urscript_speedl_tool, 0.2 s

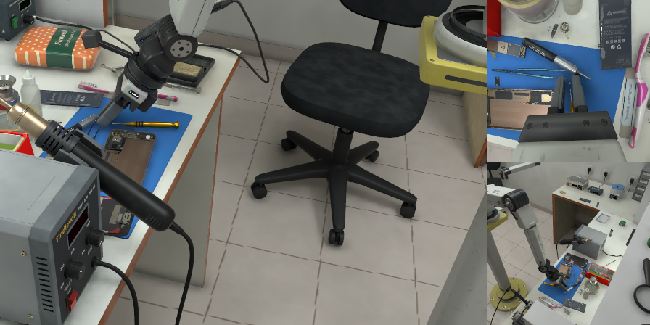R -174 559 857, -60 80 -4, -7 0 100, 12. Camera 581, 6 59 80, 99 -11 0

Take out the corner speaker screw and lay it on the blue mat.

speedl(in_tool([0.011, -0.002, -0.064, 0.00, 0.00, 0.00]), a=5)
rq_move(210)
